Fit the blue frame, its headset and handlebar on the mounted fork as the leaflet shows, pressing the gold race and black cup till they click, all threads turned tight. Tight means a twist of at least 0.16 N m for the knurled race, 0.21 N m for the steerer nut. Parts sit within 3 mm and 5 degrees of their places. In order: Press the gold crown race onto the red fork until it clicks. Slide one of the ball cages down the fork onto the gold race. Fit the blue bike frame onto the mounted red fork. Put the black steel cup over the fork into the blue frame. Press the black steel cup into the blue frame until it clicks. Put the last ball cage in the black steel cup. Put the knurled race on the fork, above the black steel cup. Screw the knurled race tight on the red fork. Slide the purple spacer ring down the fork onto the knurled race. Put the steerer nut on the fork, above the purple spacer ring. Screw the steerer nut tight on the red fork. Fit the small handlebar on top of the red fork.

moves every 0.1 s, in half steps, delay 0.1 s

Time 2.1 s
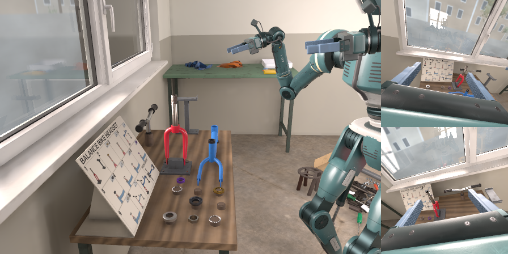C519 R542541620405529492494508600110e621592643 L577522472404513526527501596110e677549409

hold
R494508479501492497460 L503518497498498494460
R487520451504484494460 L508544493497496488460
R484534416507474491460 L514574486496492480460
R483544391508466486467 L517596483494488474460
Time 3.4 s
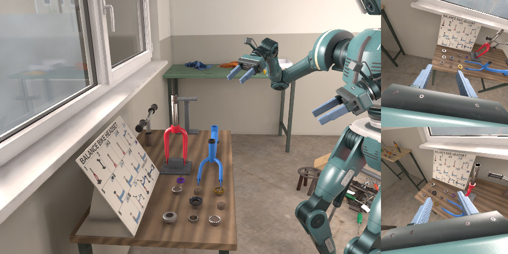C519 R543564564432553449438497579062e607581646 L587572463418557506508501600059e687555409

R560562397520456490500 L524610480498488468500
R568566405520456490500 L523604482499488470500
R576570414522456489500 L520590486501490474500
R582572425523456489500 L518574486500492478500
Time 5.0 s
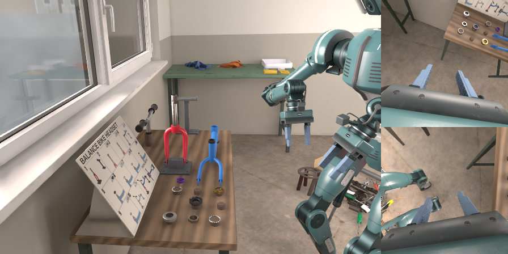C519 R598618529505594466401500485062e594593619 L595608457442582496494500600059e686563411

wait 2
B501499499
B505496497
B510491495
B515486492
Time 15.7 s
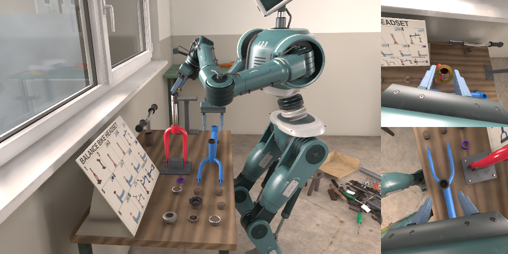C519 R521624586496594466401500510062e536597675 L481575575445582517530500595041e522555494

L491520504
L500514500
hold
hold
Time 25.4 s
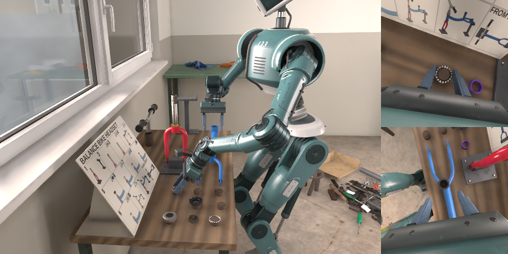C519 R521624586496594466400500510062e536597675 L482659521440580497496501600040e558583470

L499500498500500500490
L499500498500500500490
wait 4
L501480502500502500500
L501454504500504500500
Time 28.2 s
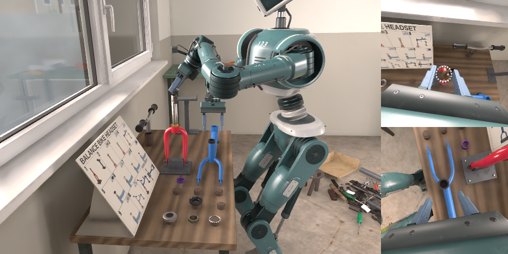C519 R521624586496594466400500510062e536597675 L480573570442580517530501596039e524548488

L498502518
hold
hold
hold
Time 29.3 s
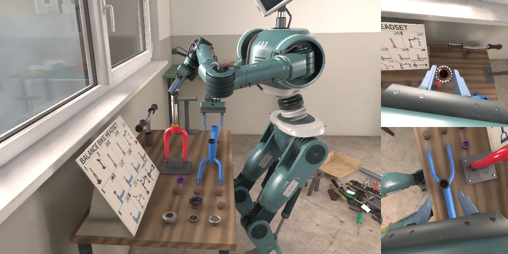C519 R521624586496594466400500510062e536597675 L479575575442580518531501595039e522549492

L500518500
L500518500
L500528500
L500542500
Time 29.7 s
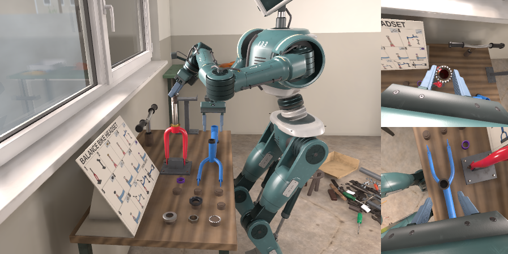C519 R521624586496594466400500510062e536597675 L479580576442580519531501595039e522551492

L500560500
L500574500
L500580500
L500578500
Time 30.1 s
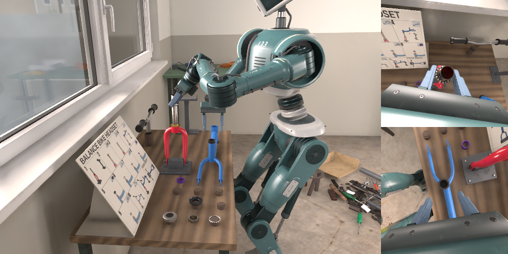C519 R521624586496594466400500510062e536597675 L479592576442579519532501595039e524558491

L500568500
L502556499
L500540500500498500500
L500526500
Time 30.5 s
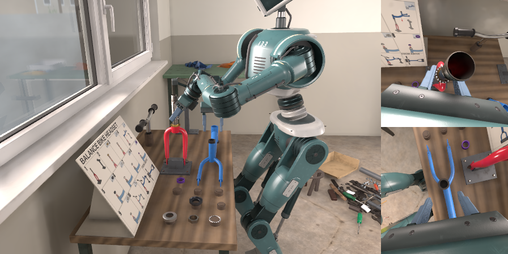C519 R521624586496594466400500510062e536597675 L479606576442579519532501595039e526565491

hold
L500502500
L500500500
hold
L500500500500500500512
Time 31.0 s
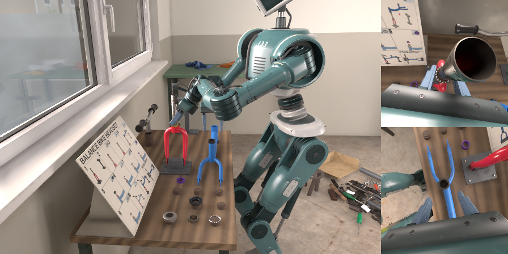C519 R521624586496594466400500510062e536597675 L479610576442579518531501595039e527567492

hold
hold
hold
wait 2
R500514506506500500500 L521496494500500500509
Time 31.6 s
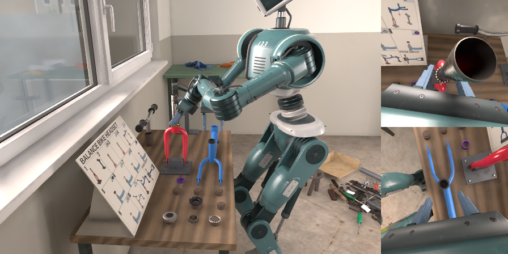C519 R521624586496594466400500510062e536597675 L479610576442579518531501595051e527567492

R500530515514500499500 L542490486500502500500
R499550526523500498500 L560472477501506502500
R500564532529502497500 L564448473501510504500
R501574530526502496500 L544418476502516506500
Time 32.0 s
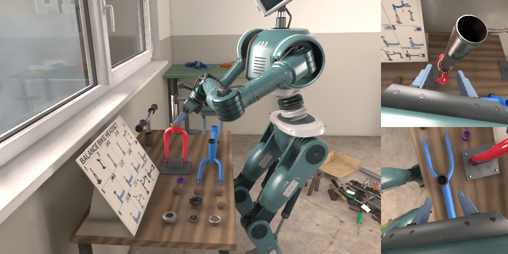C519 R521630589497597475401500510062e535598674 L486607573442579520533500595060e529566487

R501578523518500497500 L514396482504522509500
R501580513 L497384486506526510500
R502578506503500501500 L496382489506528510500
R501566502 L496382489506528510500
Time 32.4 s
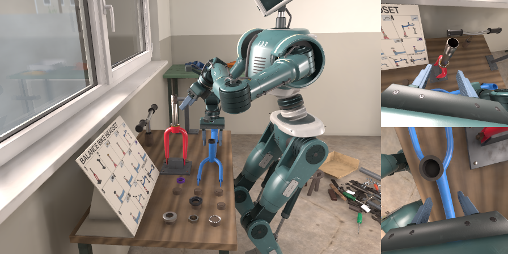C519 R521647594499599489401501511062e538599673 L492587569441575530546500589060e533555477

R500552500 L495382487506526510500
R499536498500500500500 L495384487507526508500
R502526499 L497388488507526508500
R500514500 L498400490507524508500
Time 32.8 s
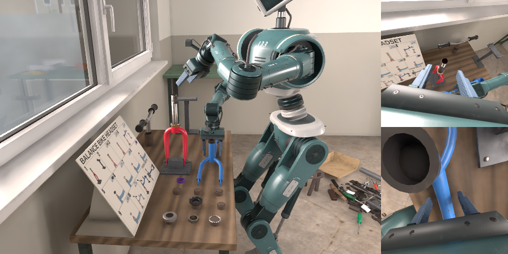C519 R521658594499599489401500511062e540601673 L491562566444570545562500578060e538543470

L499418492507518506500
R500500500 L498444494506512504500
L499464496503508503500
L499482498
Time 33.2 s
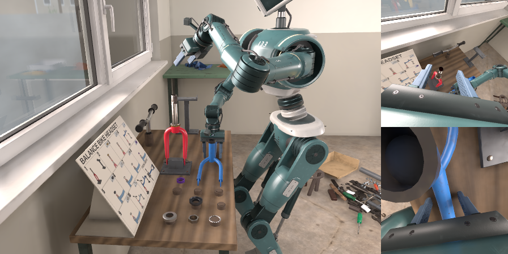C519 R521660594499599489401500511062e541602673 L491544564448565556573500569060e541538467

L499494498500502500500
hold
hold
hold
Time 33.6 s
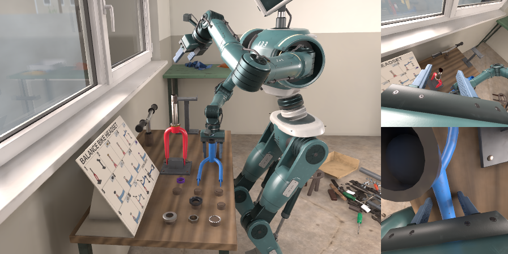C519 R521660594499599489401500511062e541602673 L490542564449564557574500567060e541537467

hold
R500500500500500500460
R500500500500500500460
R500500500500500500460
R500500500500500500460
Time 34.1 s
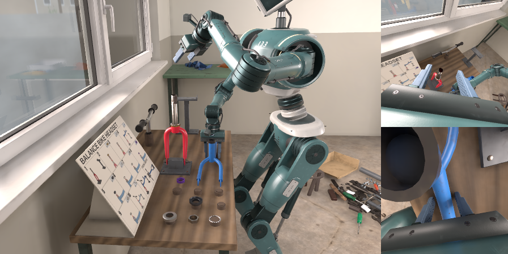C519 R521660594499599489401500511044e541602673 L490542564449564557574500567060e541538467

R500500500500500500460
hold
R500500500
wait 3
Re490494502
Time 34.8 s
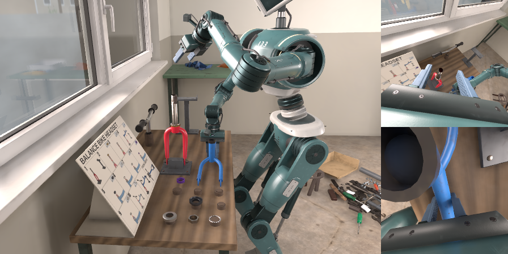C519 R521660594499599489401500511031e541602673 L490542564449564557574500567060e541538467

Re468478506
Re451464506
Re446458504
Re447458501
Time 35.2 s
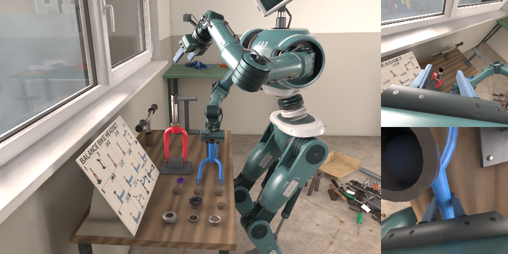C519 R521660594499599489401500511031e535598674 L490542564449564557574500567060e541537467

Re447456497
R501500502e448454494
Re449454490
Re452454487
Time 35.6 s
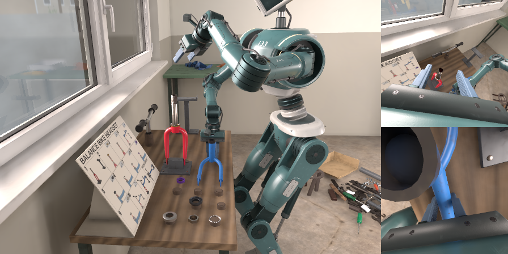C519 R521660594498599489401500511031e524588673 L490542564449564557574500567060e541537467

Re454452481
Re463460482
hold
hold
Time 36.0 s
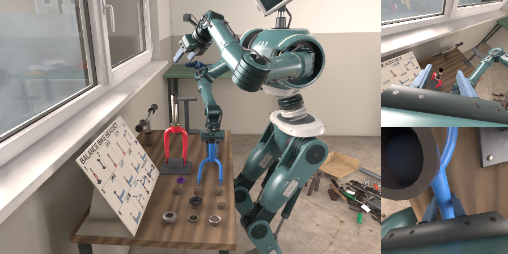C519 R521660594498599489401499511031e515579670 L490542564449564557574500567060e541537467

hold
R501480502
R501456502
R499420498500500500500
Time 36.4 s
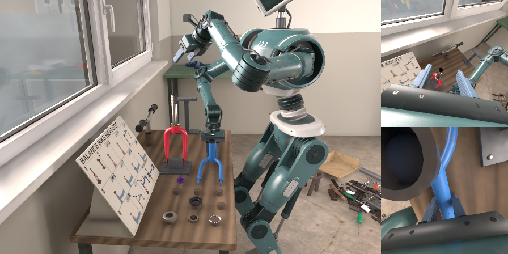C519 R521660594499599490401500511031e514578670 L490542564449564557574500567060e541538467

R501392502
R501378504e482442520
R500380506e484440519
R497382508e488440518
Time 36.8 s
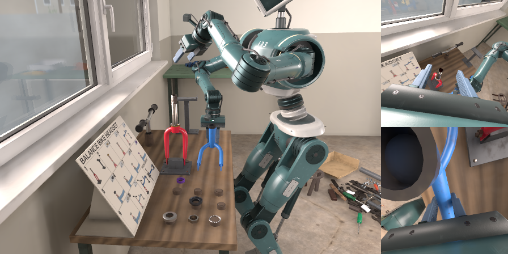C519 R521640595499599490401500511031e511569674 L490542564449564557574500567060e541538467

R494382511e490438519
R488384513e495438519
R482384515e499436524
R476386516e502436523
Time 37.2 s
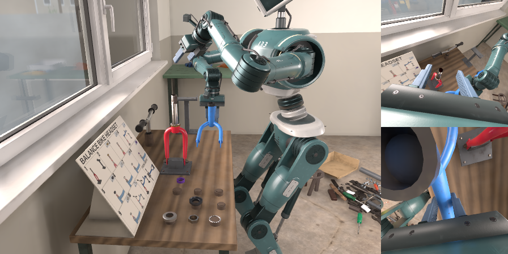C519 R520616598499599490401500511031e509557678 L490542564449564557574500567060e541538467

R471388518e507440523
R464392523e513442527
R455396528e515444528
R446402532500504500500e520452529 Le500500500
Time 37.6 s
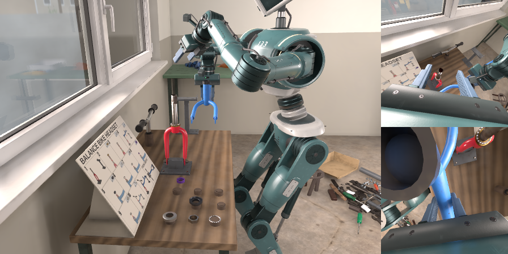C519 R515593602499599490400500510031e511544683 L490542564449564557574500567060e541537467

R438408535500508500500e520460522
R431420538498522501500e520472524 L500500500
R427432539499540503500e518474519
R435450536501556502500e513476512
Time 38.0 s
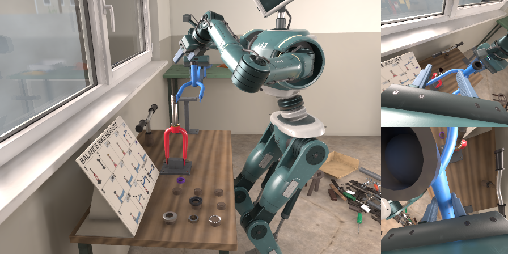C519 R503574609499599489401501517031e515536688 L490542564449564557574500567060e541538467

R451468528503562501500
R461478522501564502500
R468484517501564502500
R472488517501564502500
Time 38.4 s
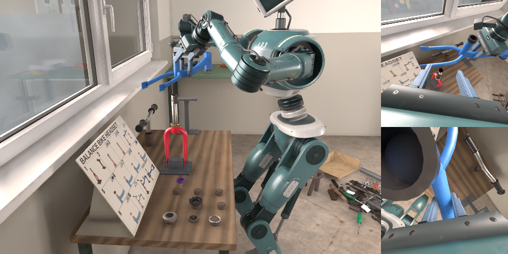C519 R491567616494599492419500558031e517532690 L490542564449564557574500567060e541538467

R474490515501564502500
R476492516501562502500
R478492515501562502500
R480494514500562500500
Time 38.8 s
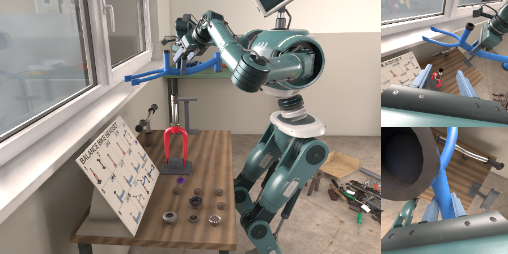C519 R485566619490599496456499590031e517531690 L490542564449564557574500567060e541538467

R482496514500564500500e499488498
R485498512501564502500
R487498511501564502500
R489498511500564500500
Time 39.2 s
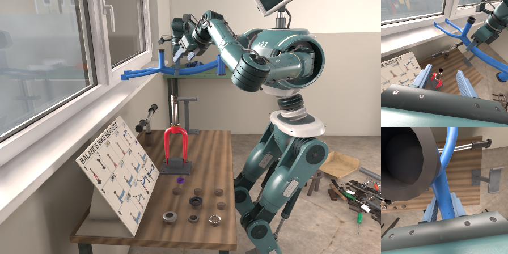C519 R481566623489599501503499600031e516530689 L490542564449564557574500567060e541537467

R491498510500564500500
R495500509501564502500
R498500507501564502500
R500502506500564500500
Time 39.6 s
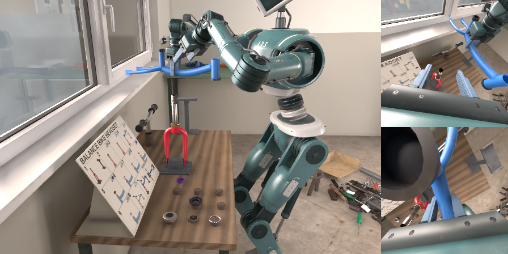C519 R479567625491599507549499587031e515529688 L490542564449564557574500567060e541538467

R502502506500564500500
R507504506500564500500e499494498
R510502503500564500500e499494498
R513502501500564500500e503490501
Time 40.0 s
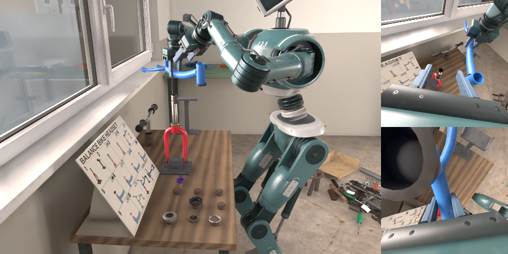C519 R479569626495599510585499553031e515529687 L490542564449564557574500567060e541537467

R517502500500560500500e504482499
R516502498501554502500e504482500
R514500499500544500500e502490499
R510498498500530500500e503492501
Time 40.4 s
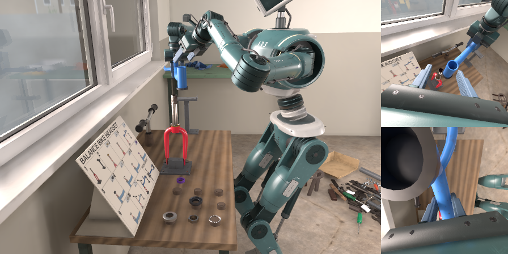C519 R482570626499599511599499510031e515527687 L490542564449564557574500567060e541538467

R508496499500518500500
R504496499500510500500
hold
R500494500
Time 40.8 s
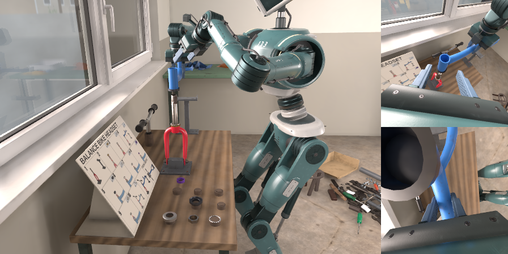C519 R484571626501599511600499493031e516526687 L490542564449564557574500567060e541538467

hold
R502494499
R502494499500502500500
hold
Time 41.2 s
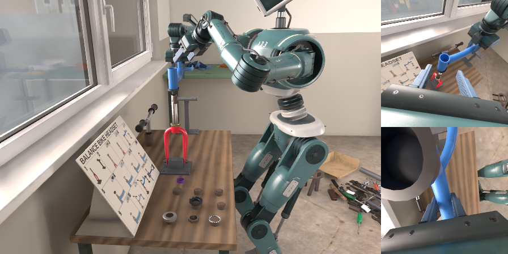C519 R484571626502599511600499493031e516526687 L490542564449564557574500567060e541538467

hold
hold
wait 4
R506506498501502504500
R511514496
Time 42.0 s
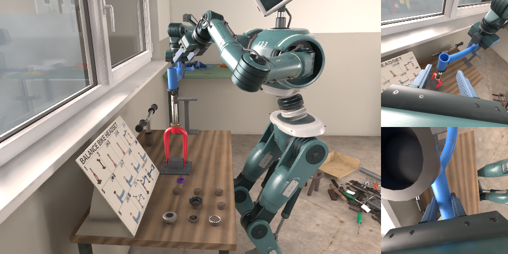C519 R484571626502599511600499492031e516526687 L490542564449564557574500567060e541538467

R509518496
R504514499
R502514499
R502512499501500502500
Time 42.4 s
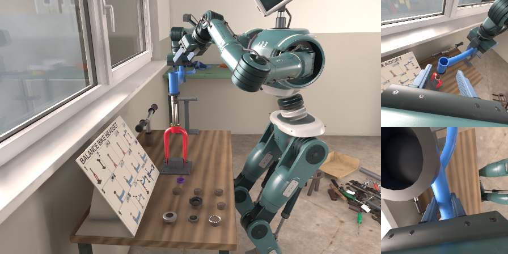C519 R485576626500599511600501491031e516527688 L490542564449564557574500567060e541538467

R502512499
R500514500
R500526500
R502540499
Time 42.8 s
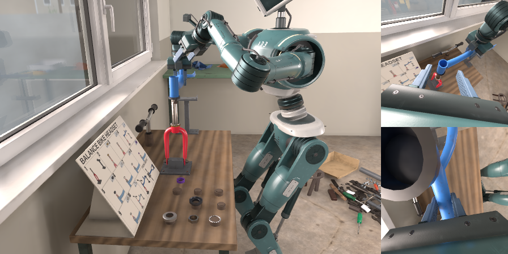C519 R485580626499599512600502491031e516529688 L490542564449564557574500567060e541538467

R502556499
R500564500
R500566500
R502558499
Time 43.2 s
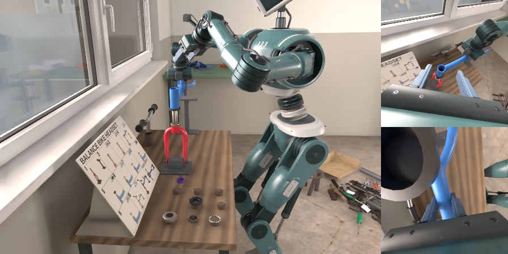C519 R485593626500599512600501491031e515534688 L490542564449564557574500567060e541538467

R502544499
R502526499
hold
R502498499
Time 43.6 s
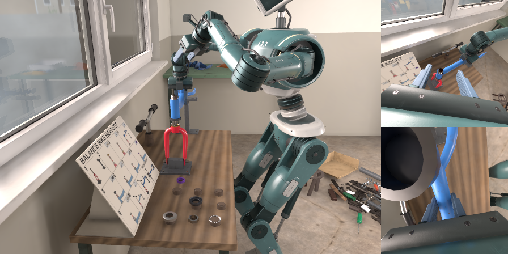C519 R485603626500599512600501491031e515539688 L490542564449564557574500567060e541538467

hold
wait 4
R497502499499500498500
R494512500
R496518501
